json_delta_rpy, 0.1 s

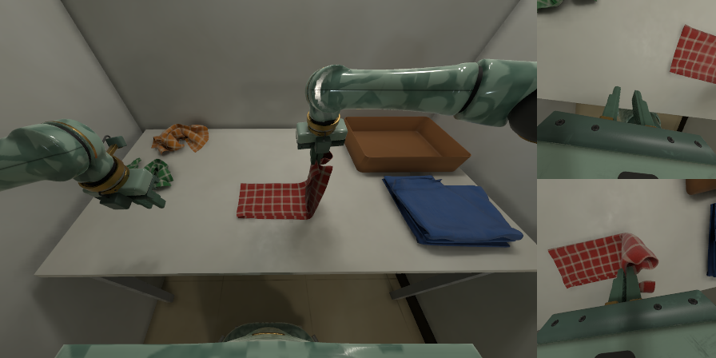R 531 -135 204, 14 -10 -99, 1 -99 10, 3. L 397 281 183, 20 -9 -98, -2 -100 9, 22. Base. Head 0 49. Camera 151 0 554, 66 0 -75, 0 -100 0

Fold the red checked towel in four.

{"right": {"grip": 0.02}}
